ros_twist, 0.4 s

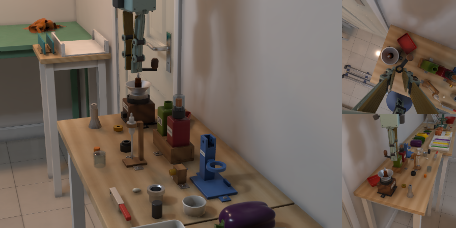R 770 295 213, -2 1 -100, 24 -97 -2, 25. Camera 334 -1184 629, 33 88 -35, 94 -35 1

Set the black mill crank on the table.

twist: {linear: {x: -0.049, y: -0.127, z: -0.093}, angular: {x: 0.04, y: 0.05, z: 0.48}}
gripper: {position: 0.000}
